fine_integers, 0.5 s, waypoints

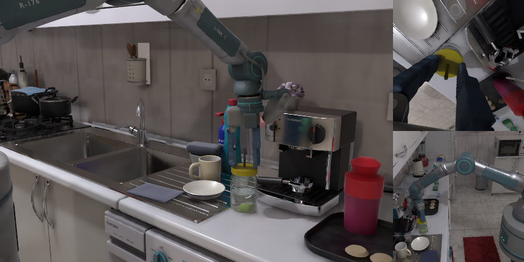R 738 -181 136, 5 -7 -100, 55 -83 9, 42. Camera -115 -745 439, 73 65 -21, 67 -74 0
73764,-18083,13634,29268,8887,352,4174

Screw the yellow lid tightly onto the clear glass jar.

73707,-18088,12312,29148,8847,441,4174
